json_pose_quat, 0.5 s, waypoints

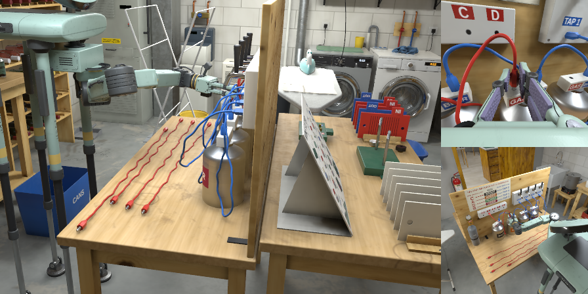R 785 26 1071, 97 -24 -10, -24 -97 4, 17. Base. Camera 1012 -1553 1458, -16 92 -36, 98 18 3
{"arm": {"position": [0.785, 0.026, 1.071], "rotation": [0.094, 0.738, -0.077, 0.664], "gripper": 0.017}, "base": [0.000, 0.000, 0.000]}

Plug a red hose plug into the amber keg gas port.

{"arm": {"position": [0.785, 0.026, 1.058], "rotation": [0.098, 0.744, -0.079, 0.656], "gripper": 0.000}}
